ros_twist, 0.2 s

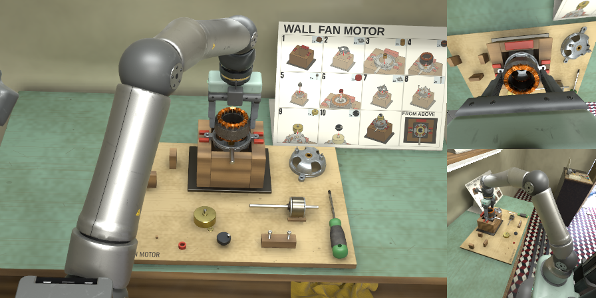R 575 -237 165, 0 0 -100, 0 -100 0, 78. Base. Camera -701 -164 1191, 76 -3 -65, -1 -100 4

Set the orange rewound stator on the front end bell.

twist: {linear: {x: 0.002, y: 0.000, z: -0.042}, angular: {x: 0.00, y: 0.00, z: 0.00}}
gripper: {position: 0.068}
cmd_vel: {linear: {x: 0.000, y: 0.000}, angular: {z: 0.00}}
